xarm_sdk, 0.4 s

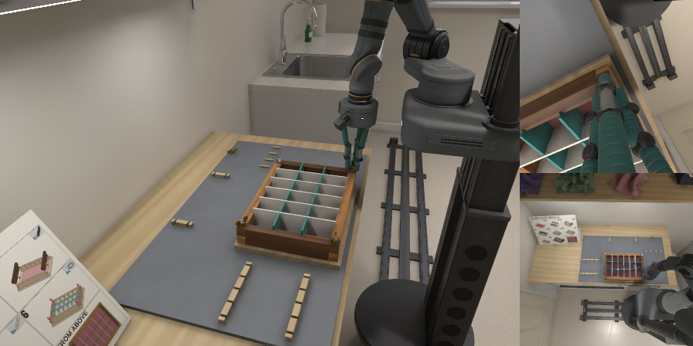R 276 89 100, 0 0 -100, -96 -27 0, 17. Base. Camera 205 1134 671, 29 -81 -50, -95 -31 -3
arm.set_servo_cartesian([276.2, 88.8, 99.5, -179.8, 0.0, -74.2])
arm.set_gripper_position(110)
base.move(0.0, 0.0, 0.0)

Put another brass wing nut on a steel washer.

arm.set_servo_cartesian([275.8, 90.3, 98.4, -180.2, 0.0, -97.9])
arm.set_gripper_position(212)
